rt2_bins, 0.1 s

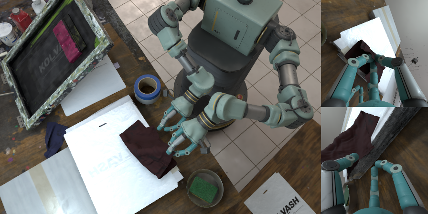R 625 63 50, 84 -11 -53, -52 7 -85, 31, tips 0 -50 147, 9 5 147, -9 5 147. L 717 162 181, 79 -23 -57, 54 -16 82, 0, tips 0 8 145, 5 -5 146, -5 -6 146. Camera 901 269 1029, -31 -26 -91, -64 77 0

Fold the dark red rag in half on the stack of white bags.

0 128 129 127 128 128 128 200 128 128 128 128 128 128 128 128 128 127 128 128 128 128 128 255 128 128 128 128 128 128 128 128 128
